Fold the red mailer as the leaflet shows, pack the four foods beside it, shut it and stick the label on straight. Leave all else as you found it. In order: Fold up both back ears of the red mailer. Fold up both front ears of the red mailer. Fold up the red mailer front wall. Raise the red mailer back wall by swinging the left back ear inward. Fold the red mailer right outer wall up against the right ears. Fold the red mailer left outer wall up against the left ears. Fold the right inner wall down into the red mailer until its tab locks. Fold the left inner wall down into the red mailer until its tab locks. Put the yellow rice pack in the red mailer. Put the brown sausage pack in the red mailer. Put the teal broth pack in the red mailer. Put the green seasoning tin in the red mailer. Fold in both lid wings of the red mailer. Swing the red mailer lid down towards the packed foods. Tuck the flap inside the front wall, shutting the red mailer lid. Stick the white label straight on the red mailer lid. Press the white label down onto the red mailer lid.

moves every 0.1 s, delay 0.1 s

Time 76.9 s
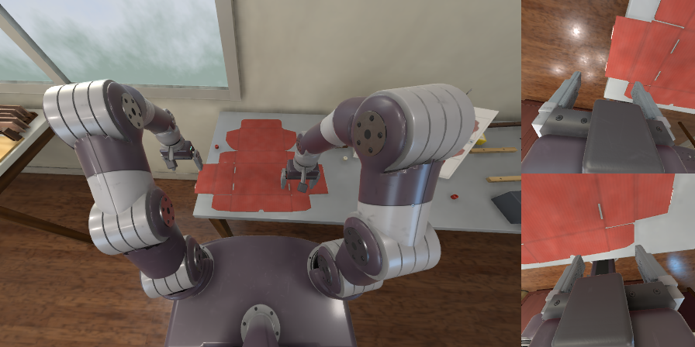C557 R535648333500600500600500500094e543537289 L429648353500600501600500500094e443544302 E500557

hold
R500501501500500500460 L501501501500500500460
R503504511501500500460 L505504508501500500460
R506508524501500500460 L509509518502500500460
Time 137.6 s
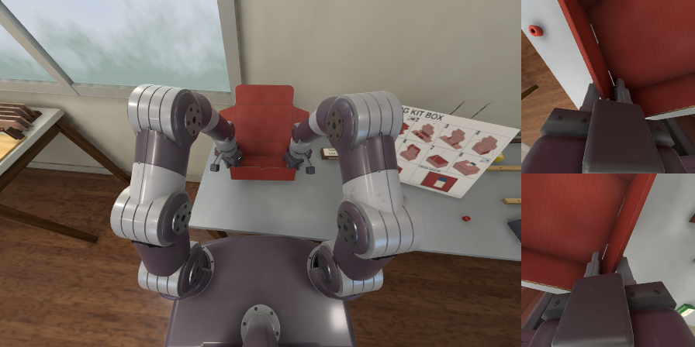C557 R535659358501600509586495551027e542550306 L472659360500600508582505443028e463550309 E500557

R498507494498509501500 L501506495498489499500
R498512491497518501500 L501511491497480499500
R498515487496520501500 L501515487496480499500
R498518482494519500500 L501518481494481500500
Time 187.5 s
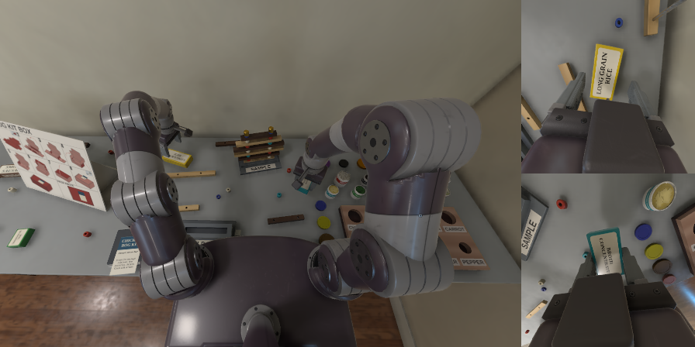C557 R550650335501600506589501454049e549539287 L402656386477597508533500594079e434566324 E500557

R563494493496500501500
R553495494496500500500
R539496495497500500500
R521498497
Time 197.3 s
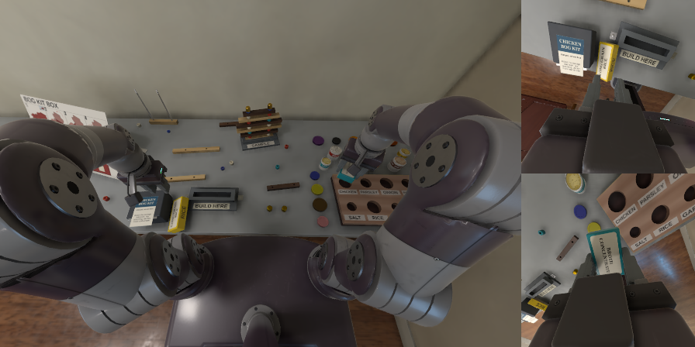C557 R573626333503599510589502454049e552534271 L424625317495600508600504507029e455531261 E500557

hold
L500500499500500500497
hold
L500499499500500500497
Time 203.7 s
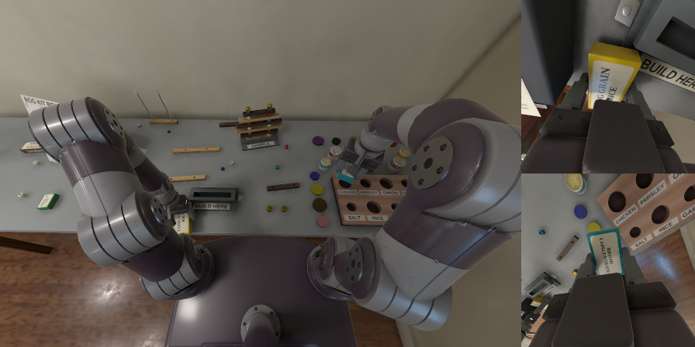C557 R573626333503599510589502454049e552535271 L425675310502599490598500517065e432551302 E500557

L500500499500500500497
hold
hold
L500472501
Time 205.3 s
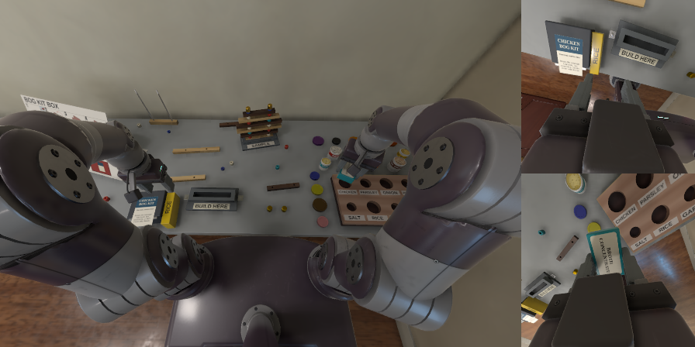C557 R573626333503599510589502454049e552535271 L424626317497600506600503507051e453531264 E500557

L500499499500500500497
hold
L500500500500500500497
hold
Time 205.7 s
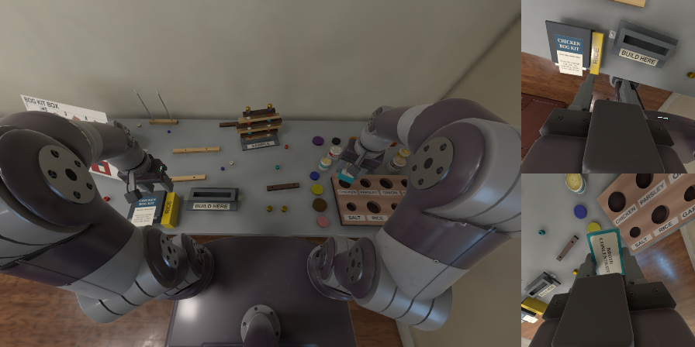C557 R573626333503599510589502454049e552535271 L424626317497600506600503507045e453531264 E500557

L500500499500500500497
hold
L500499500500500500497
hold
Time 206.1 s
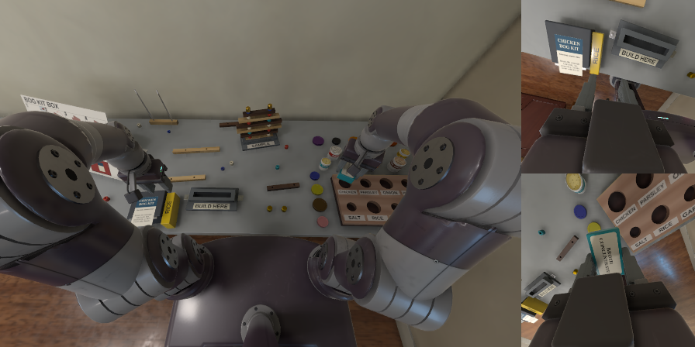C557 R573626333503599510589502454049e552535271 L424626317497600506600503507039e453531264 E500557

L500500500500500500497
hold
L500499499500500500497
L500499499
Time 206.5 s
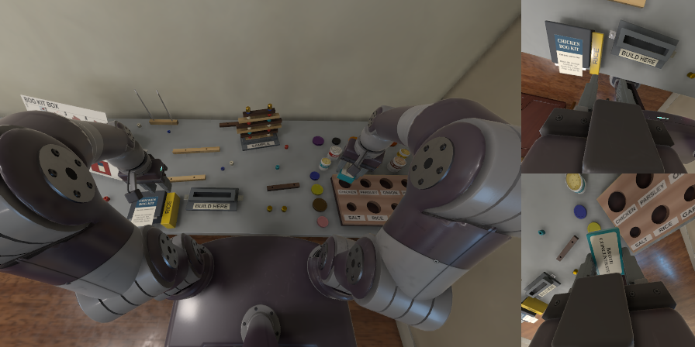C557 R573626333503599510589502454049e552535271 L424626317497600506600503507033e453531264 E500557

L500499499500500500497
hold
L500500500500500500497
hold
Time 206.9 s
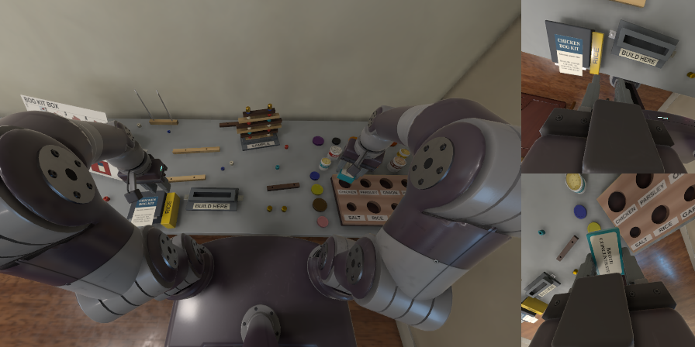C557 R573626333503599510589502454049e552535271 L424626317497600506600503507027e453531264 E500557

L500500500500500500497
hold
L500499499500500500497
hold
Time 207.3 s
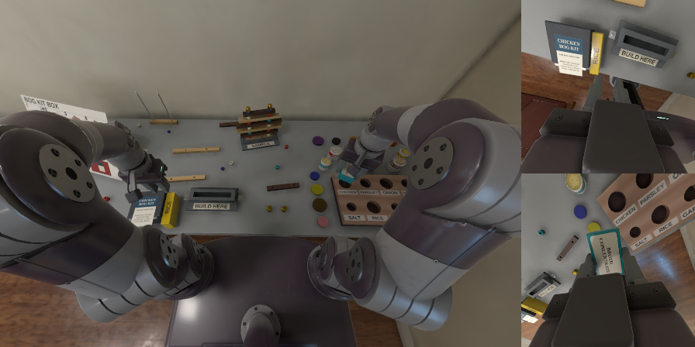C557 R573626333503599510589502454049e552535271 L424626317497600505600503507021e453531264 E500557

L500499499500500500497
hold
L500500500500500500497
hold
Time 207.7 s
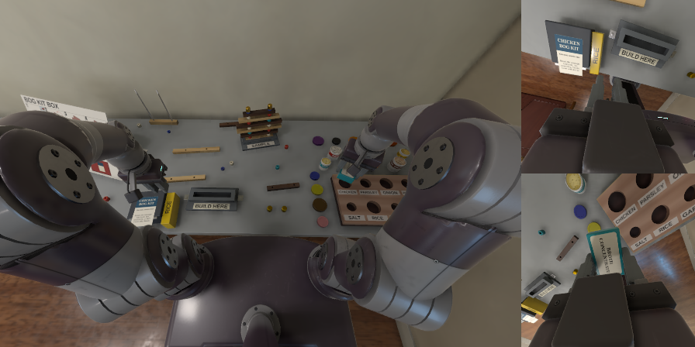C557 R573626333503599510589502454049e552535271 L424626317497600505600503507015e453531264 E500557

L500499500500500500497
L500499499
L500499499501500500497
hold
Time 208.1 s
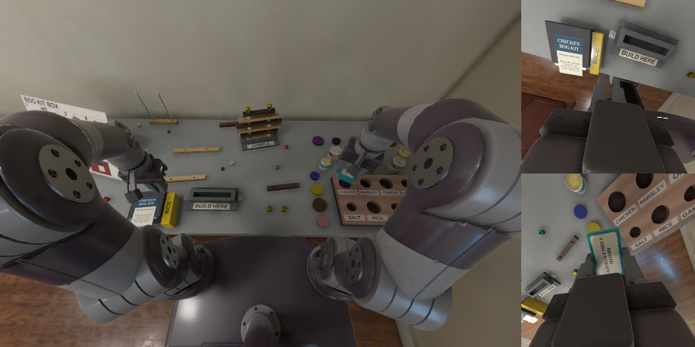C557 R573626333503599510589502454049e552535271 L424626317497600506600503507009e453531263 E500557

L500500500500500500497
hold
L498503495499500500540
L494510486497499500540
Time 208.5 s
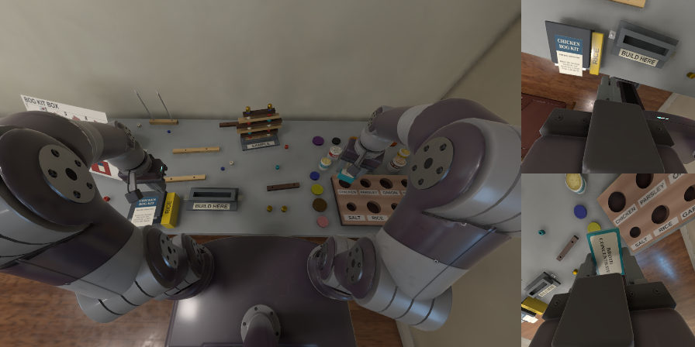C557 R573626333503599510589502454049e552535271 L424626317497600506600503507002e453531264 E500557

L490520476493499500540
L485530465490499500515
L485539464490498500500
L489547473492498500500
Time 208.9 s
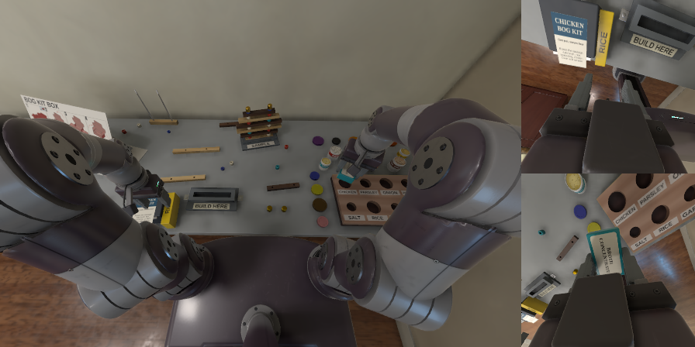C557 R573626333503599510589502454049e552535271 L419636306497600495600503508056e450531267 E500557

L494548484
L498540493
L500526498
L501512499
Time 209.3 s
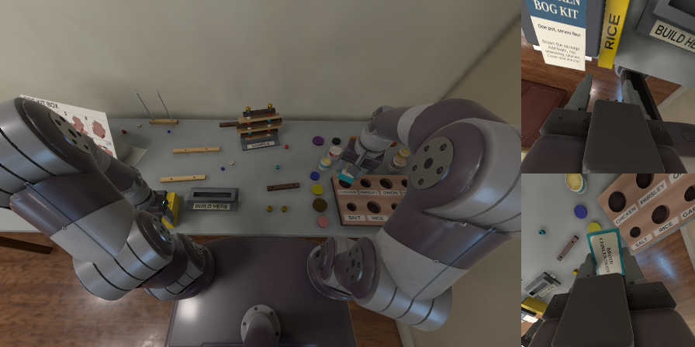C557 R573626333503599510589502454049e552535271 L417655300498599489599503510056e440536279 E500557

hold
hold
L500499500500500500500
hold
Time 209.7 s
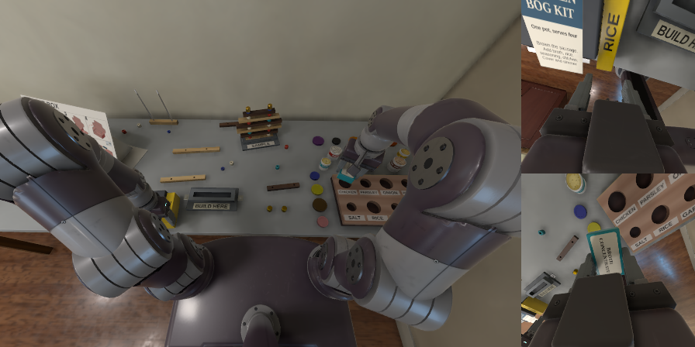C557 R573626333503599510589502454049e552535271 L417656300497599490599504510056e438538282 E500557

hold
hold
L498507499500500500497
L496516499
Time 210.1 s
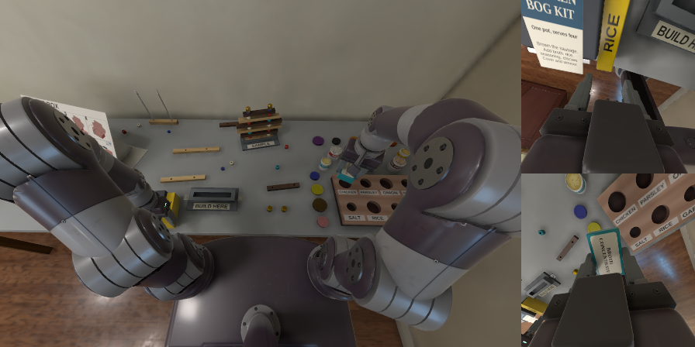C557 R573626333503599510589502454049e552535271 L416658300498599490599503509054e437538283 E500557

L496519500500500500497
L498519500
L500518499500500500497e488511515
L502516499e490510513
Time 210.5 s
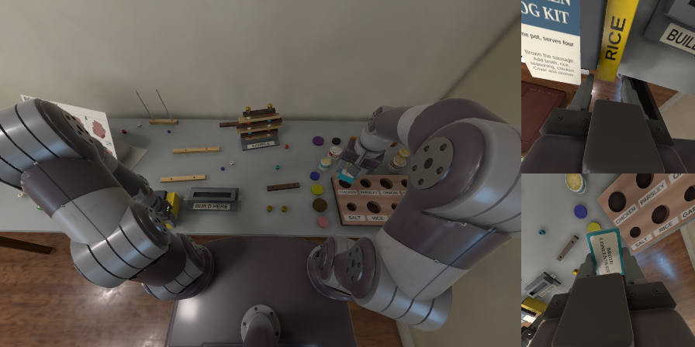C557 R573626333503599510589502454049e552535271 L415666300498599489599503510048e431544289 E500557

L508510502501495500500e497506510
L515503505501489500500
L518499508500485499500
L518499510500484498500
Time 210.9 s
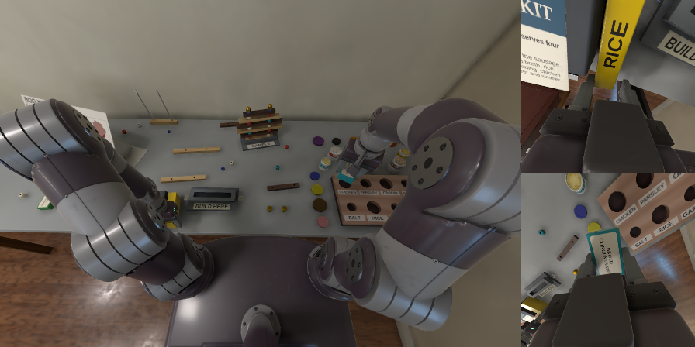C557 R573627333503599510589502454049e552535271 L420669302500599489597503523048e432545293 E500557

L516500512501483498500
L514500513501483498500
L512501512501487499500
L509500509501491499500
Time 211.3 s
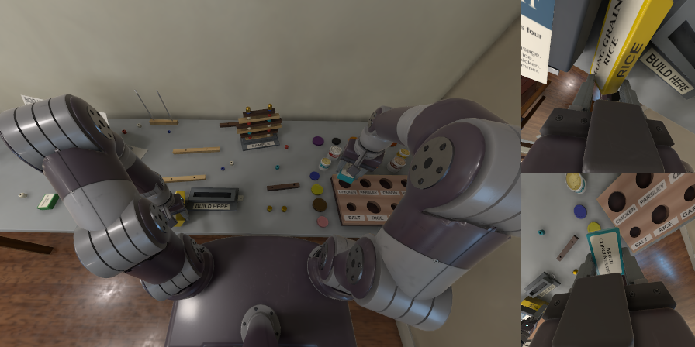C557 R573627333503599510589502454049e552535271 L426668308503599490590501544048e435545295 E500557

L505501505501495499497
L502501502500498499508
L501501499500500498490
hold
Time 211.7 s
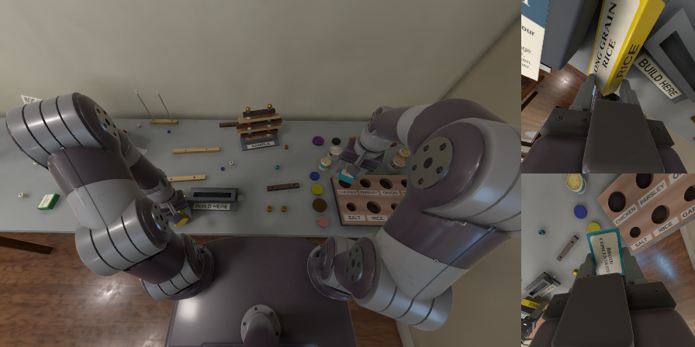C557 R573627333503599510589502454049e552535271 L427668309504599490588502548047e435545296 E500557

L500503499501499499503
hold
hold
hold
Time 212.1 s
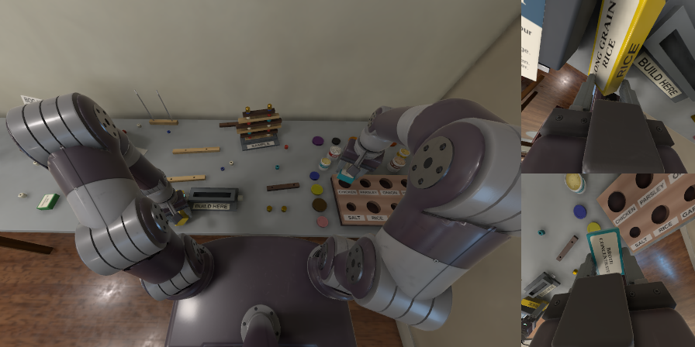C557 R573627333503599510589502454049e552535271 L427668309505599490588501548047e435545296 E500557

L500501499
L499501499501501500500
L496502497499507503500
L491503495498512505500
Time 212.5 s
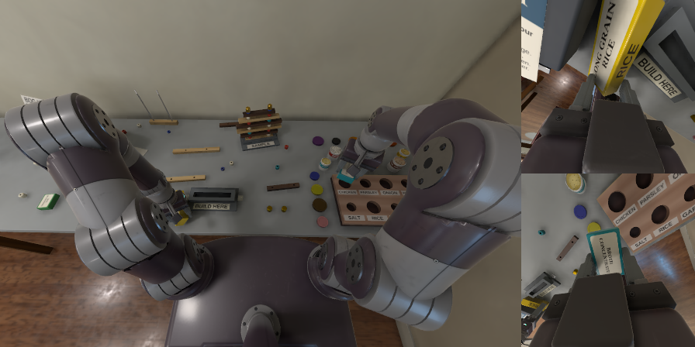C557 R573627333503599510589502454049e552535271 L426669309503599490590502544047e435546296 E500557

L490504495499509504500
L490503495500504500500
L491502496501501498500
L492502496502500497500
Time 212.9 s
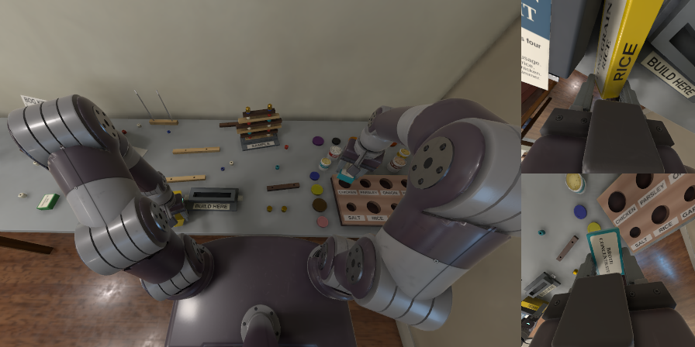C557 R573627333503599510589502454049e552535271 L423670307500599489593504537047e433547297 E500557

L494502496502500498500
L495502497502500499500
L497502498
hold
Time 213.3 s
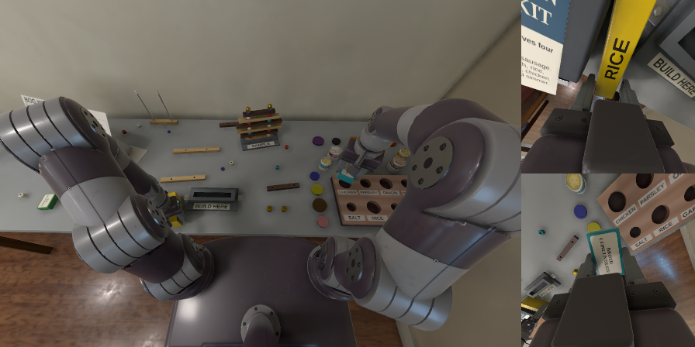C557 R573627333503599510589502454049e552535271 L420671306503600492593500537047e430547296 E500557

hold
hold
L501507497499504499500
L502514497498506499500
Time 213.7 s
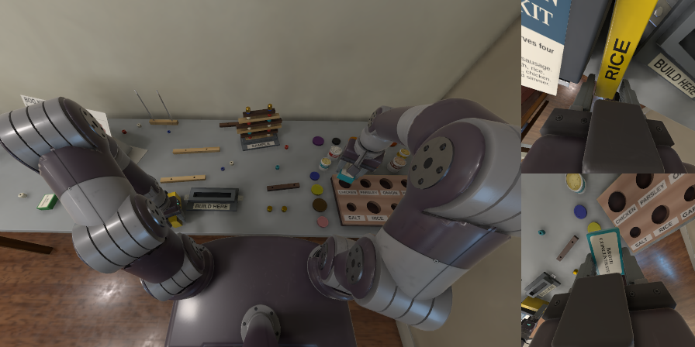C557 R573627333503599510589502454049e552535271 L420672306503600491594500535047e429548297 E500557

L504512501499502499500
L507506506500496500500
L508502509501491501500
L508500510501489501500
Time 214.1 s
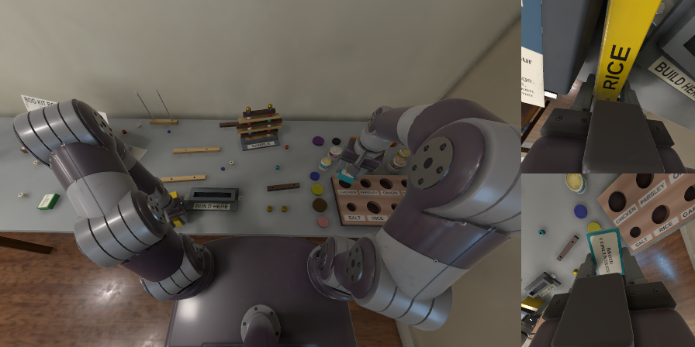C557 R574627333503599510589502454049e552535271 L423676307504599490593500536047e429551300 E500557

L508500511501489500500
L506499511502490500500
L500497510502494501500
L493495509503498501500
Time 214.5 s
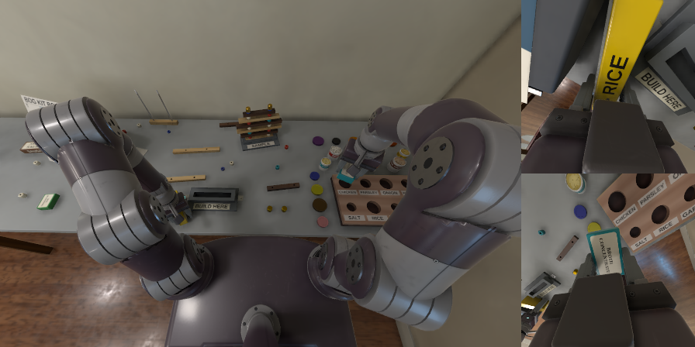C557 R573627333503599510589502454049e552535271 L425676312504600493587500550047e431551302 E500557

L490496510
L491498511502500501500
L495499508
hold
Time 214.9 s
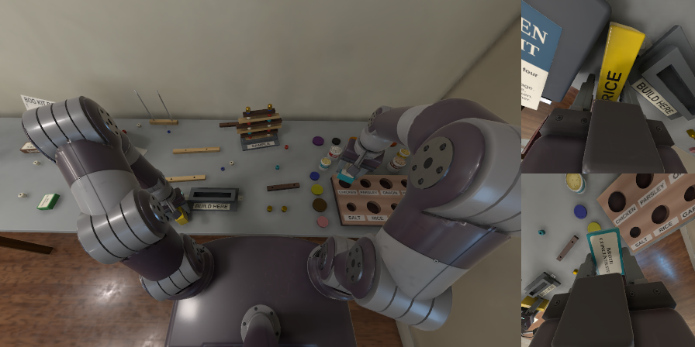C557 R573627333503599510589502454049e552535271 L421675316503600495586500550047e430551302 E500557

L500499500
hold
L500499499500500500497
L499500500
L498500502500502500500
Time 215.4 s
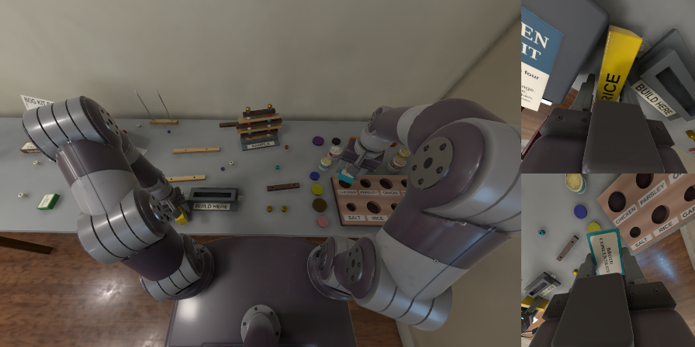C557 R573627333503599510589502454049e552535271 L421675317502600495586500550044e430551302 E500557

L498500503500502500497
L499500502500502500500
L499500500500501500497
hold
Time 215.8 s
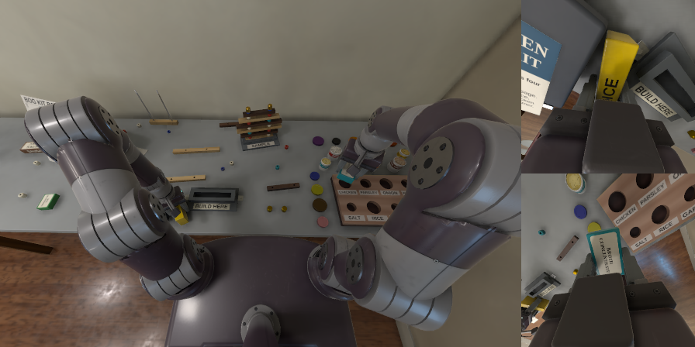C557 R573627333503599510589502454049e552535271 L420675318502600495588500548038e430551302 E500557

L500499500500500500497
hold
L501499500500500500497
hold
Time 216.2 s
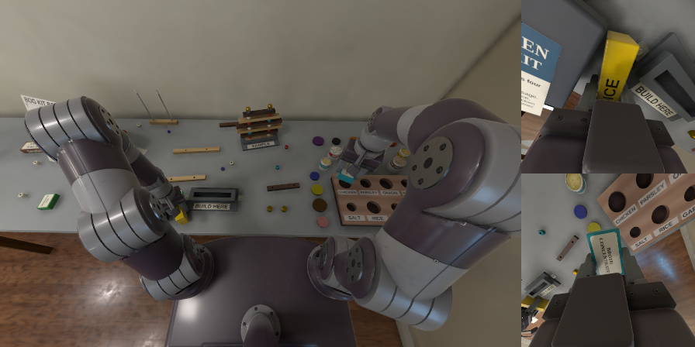C557 R573627333503599510589502454049e552535271 L420675318502600495588500548036e430551303 E500557

L500499499
hold
hold
L501493499
L501486499
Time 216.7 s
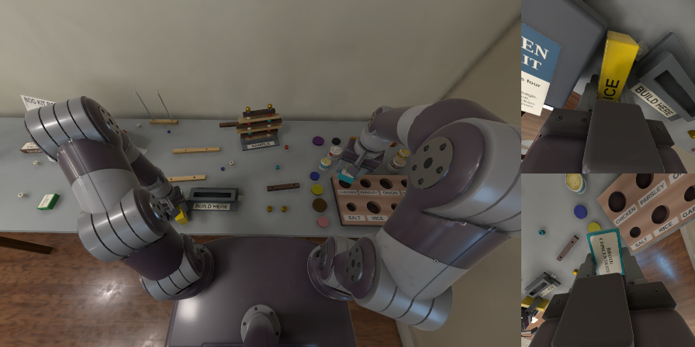C557 R573627333503599510589502454049e552535271 L420674318503600495588500548036e430551302 E500557

L501483499
L501483499
L501489500
hold
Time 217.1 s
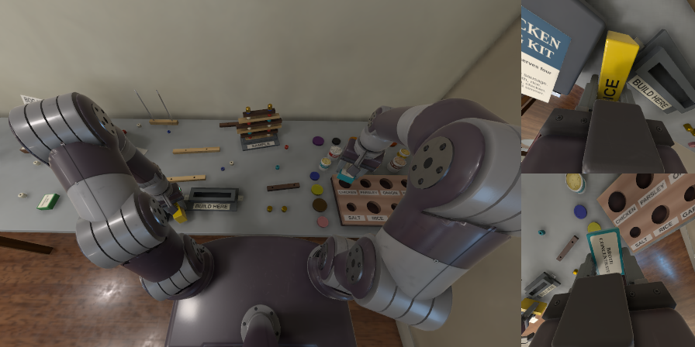C557 R573627333503599510589502454049e552535271 L421668318502600495588500548036e433546298 E500557

hold
L500499499
hold
hold
L501475499
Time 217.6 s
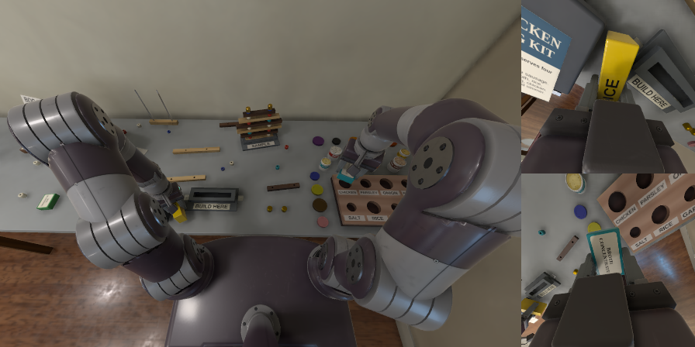C557 R573627333503599510589502454049e552535271 L421668318503600495588500548036e433547298 E500557

L501452500501501500500
L502440500502504501500
L503441498502509501500
L504442498504519502500
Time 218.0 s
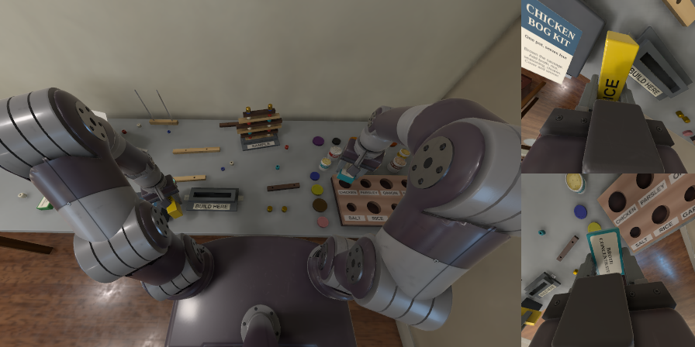C557 R573627333503599510589502454049e552535271 L421649318502600497590500544036e443535282 E500557

L505445499506526503500
L505454499506525503500
L504466499504519503500
L502481499502511501500
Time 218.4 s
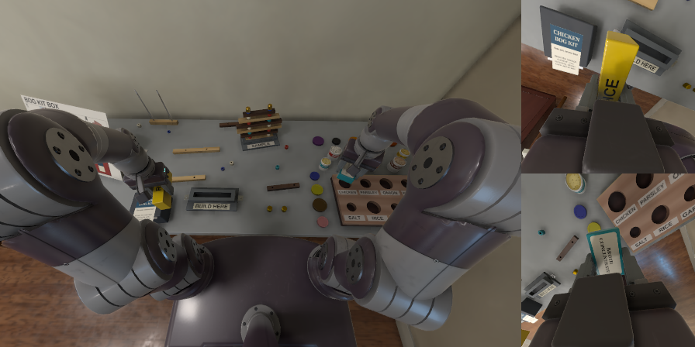C557 R573627333503599510589502454049e552535271 L423629317497600504599502513036e452531265 E500557

hold
hold
hold
hold
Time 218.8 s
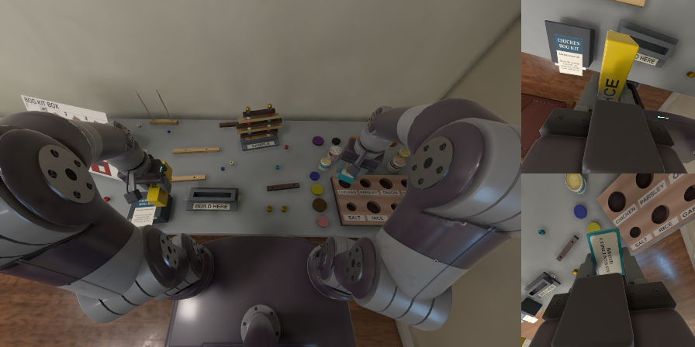C557 R573627333503599510589502454049e552535271 L424626317497600506600502507036e453531264 E500557

hold
B500501500
B500504500
B501509500
B501515500
